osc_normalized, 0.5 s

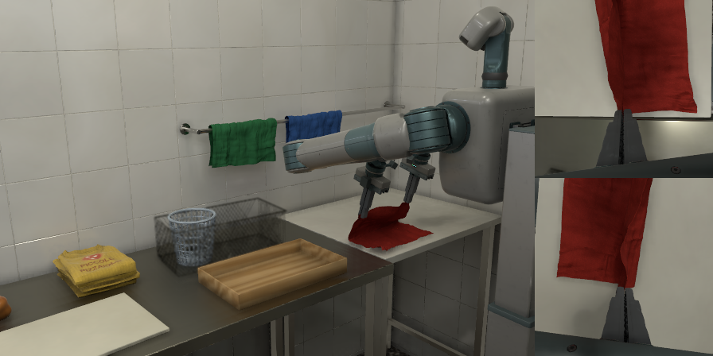R 572 -247 120, 27 3 -96, 96 11 27, 2. L 543 18 116, 28 3 -96, -96 -10 -28, 2. Base. Camera -841 1286 710, 83 -51 -24, -53 -85 -2

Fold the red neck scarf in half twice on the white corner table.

[-0.385, -0.029, -0.238, 0.001, -0.149, -0.005, 1.00, -0.352, -0.036, -0.221, 0.014, -0.147, 0.000, 0.91, 0.000, 0.000, 0.000]
